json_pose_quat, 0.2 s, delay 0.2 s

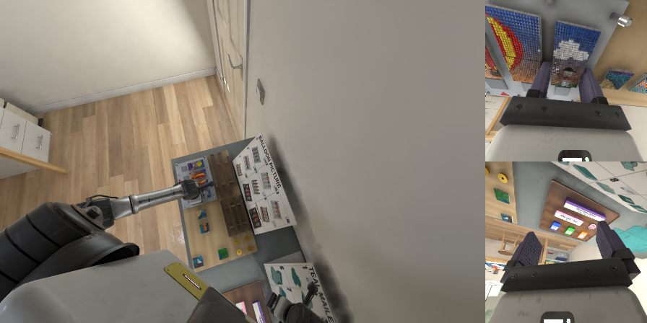R 74 -210 1077, -20 7 -98, -7 -100 -6, 94. L 214 320 855, 0 0 -100, -63 -77 0, 50. Base. Camera 207 31 1795, 30 20 -93, 56 -83 0
{"right": {"position": [0.074, -0.210, 1.077], "rotation": [0.033, -0.994, 0.031, 0.104], "gripper": 0.094}, "left": {"position": [0.214, 0.320, 0.855], "rotation": [0.000, 0.942, -0.336, 0.000], "gripper": 0.050}, "base": [0.000, 0.000, 0.000]}

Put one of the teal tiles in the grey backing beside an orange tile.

{"left": {"position": [0.213, 0.319, 0.874], "rotation": [0.001, 0.942, -0.336, 0.000]}}
